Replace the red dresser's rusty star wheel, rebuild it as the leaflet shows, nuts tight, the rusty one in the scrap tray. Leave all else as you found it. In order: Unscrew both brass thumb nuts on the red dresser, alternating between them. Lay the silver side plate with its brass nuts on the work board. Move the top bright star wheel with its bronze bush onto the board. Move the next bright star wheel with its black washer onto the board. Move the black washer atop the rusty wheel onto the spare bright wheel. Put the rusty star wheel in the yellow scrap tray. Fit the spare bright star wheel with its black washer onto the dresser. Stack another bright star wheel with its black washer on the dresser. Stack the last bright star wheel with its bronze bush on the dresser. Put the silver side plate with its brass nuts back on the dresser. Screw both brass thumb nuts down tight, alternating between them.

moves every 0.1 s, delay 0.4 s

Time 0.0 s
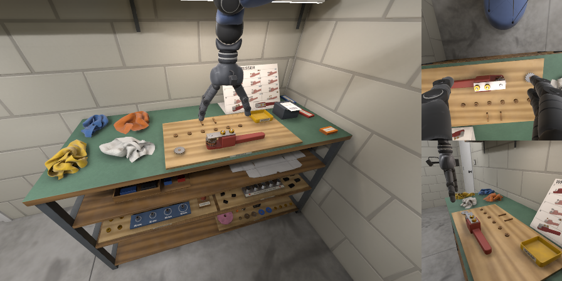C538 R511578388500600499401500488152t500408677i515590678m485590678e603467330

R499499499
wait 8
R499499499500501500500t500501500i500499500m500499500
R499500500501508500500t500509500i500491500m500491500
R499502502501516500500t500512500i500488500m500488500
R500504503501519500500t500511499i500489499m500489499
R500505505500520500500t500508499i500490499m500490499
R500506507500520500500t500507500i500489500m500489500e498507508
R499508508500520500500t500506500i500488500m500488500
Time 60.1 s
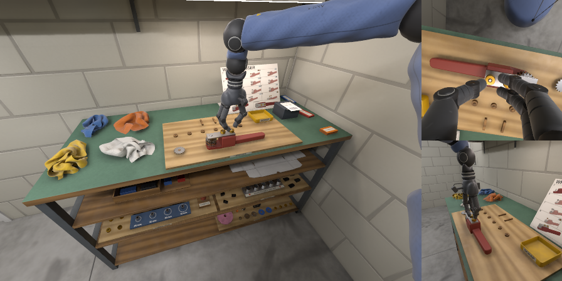C538 R521605410500600500405500470021t500478676i515522678m485521678e612501351

R500500499500548501500
R498501498500547501500e500501501
R498503498500545500500e497494499
R497503498501544500500
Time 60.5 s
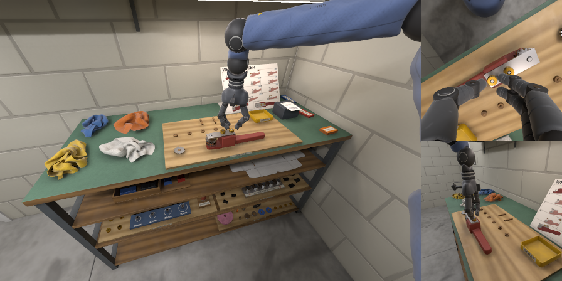C538 R522604410500600500407500538021t500478676i515522678m485521678e613500351

R498505498500546500500e502511505
R499506499500543500500t500504501i500495500m500496501e502512505
R499503500500526500500e500504502
R499500499500509500500t500504500i500494500m500495500e499497499
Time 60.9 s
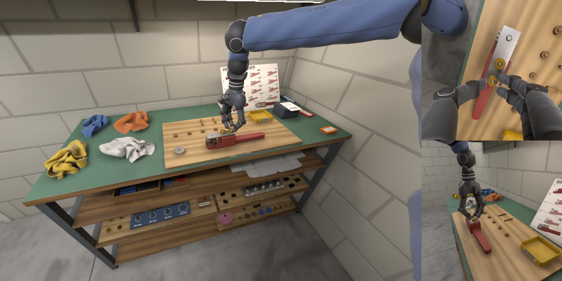C538 R522606409500600500453500588021t500478676i515522678m485521678e613500351

R499498498t500501500i500494500m500494500
Ri500494500m500494500
Rt500503499i500498499m500498499
Rt500506498i500496498m500496498
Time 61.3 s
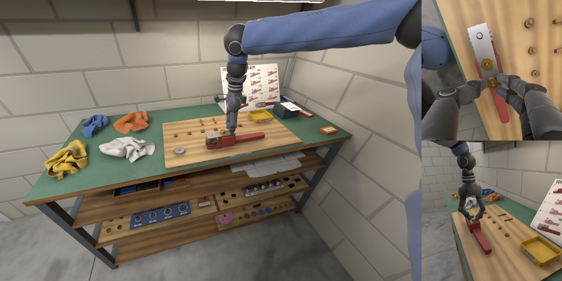C538 R522608409500600500507500600016t500480677i515519678m485519679e613503352

Ri500497498
Rt500507498i500496498m500495498
Rt500506498
hold
Ri500496499
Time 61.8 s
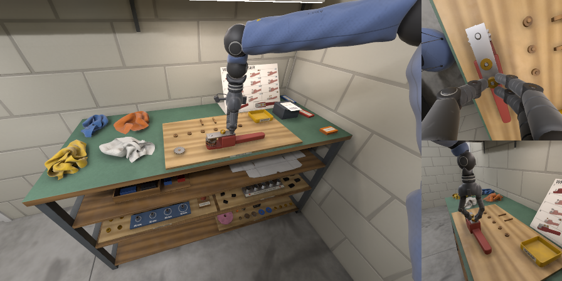C538 R522608409500600500508500600012t500482677i515516678m485516678e613502352

hold
R499499499500495500500e499496498
R500499499500478500500e494482493
R500499499500461500500e493479492
R500498499501452500500
R501499500500450500500e497492496
R501500500500452499500
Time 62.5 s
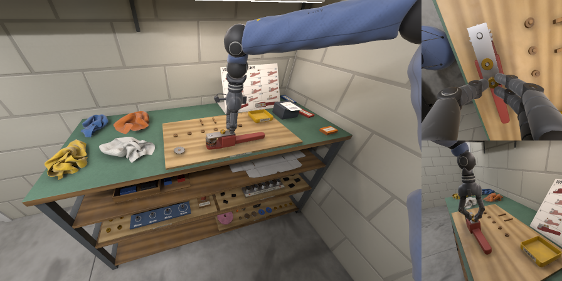C538 R522608409500600500501500600011t500482677i515515678m485516678e612501351

R500500500500454499500
R500499500500456500500
R500500500500455500500
R500500501501452499500
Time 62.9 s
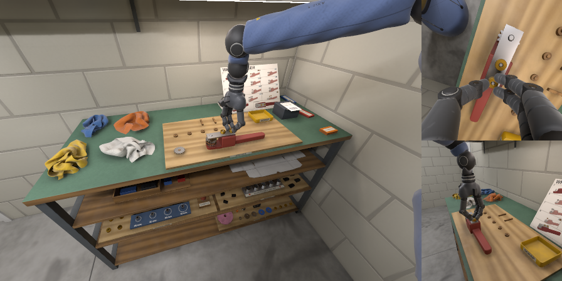C538 R523608410500600500431500572008t500484676i515514678m485514677e609492348

R499500501501451499500e494492498
R499500501500451499500
R499500501500451499500e492490497
R498500501500450500500
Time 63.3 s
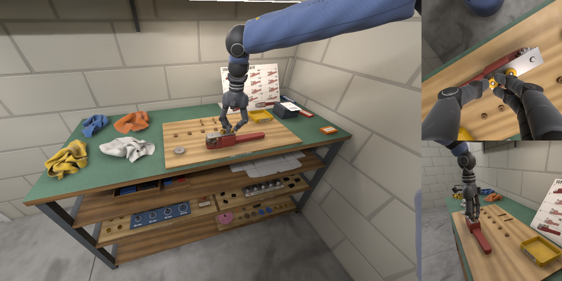C538 R523608410500600500402500522008t500484676i515514678m485514677e609490347

R498499500500451500500e492489496
R498500500501450500500
R498500500501449499500e489488496
R498500500501448499500
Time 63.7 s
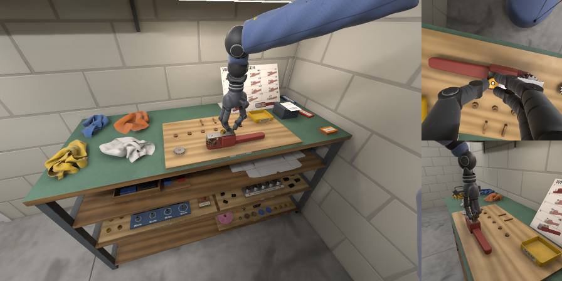C538 R523608411500600500417500443007t500484676i515514678m485514677e605485345

R498500499500449499500e488488495
R498500499500448500500
R498500499500449500500e488487495
R498500499501448500500
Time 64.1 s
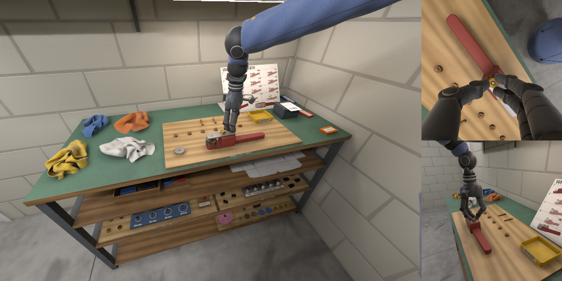C538 R522608411500600500469500405007t500485676i515515678m485514677e602480343

R498500499501449499500
R498500498501449499500e486488494
R498500499500449500500
R499500499500449500500t500504499i500495498m500497499
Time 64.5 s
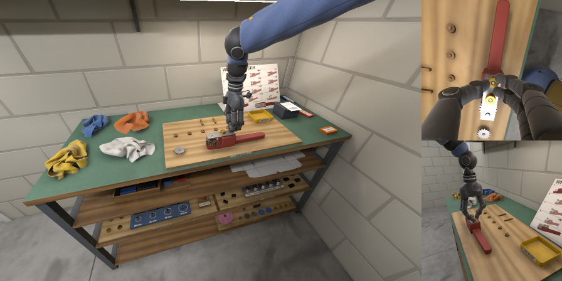C538 R522608411500600500543500410007t500485676i515515678m485514677e597474341

R499500498500449500500m500496499
R499500498501450500500t500505498i500495498e495497498
R499499499501451500500t500502499i500496499m500498499e501502501
R500500499500451500500e503504503
